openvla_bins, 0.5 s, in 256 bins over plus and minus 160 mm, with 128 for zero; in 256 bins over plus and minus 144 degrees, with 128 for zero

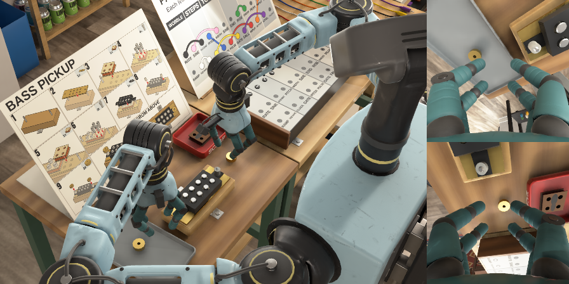R 41 4 1275, 4 64 77, -67 -55 49, 33, tips 18 -25 131, 19 25 131, -19 23 131, -19 -23 131. L -111 159 1126, 2 74 67, 93 -26 25, 33, tips 19 25 131, 19 -25 131, -19 -23 131, -19 23 131. Base. Camera 1016, 1 -68 -73

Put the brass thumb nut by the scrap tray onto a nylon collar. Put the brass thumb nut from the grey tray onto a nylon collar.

136 137 152 127 142 143 76 128 128 128 128 128 128 128 129 128 128 127 128 113 151 137 128 114 113 77 128 128 128 128 128 128 128 127 128 128 128 128 128 128 128
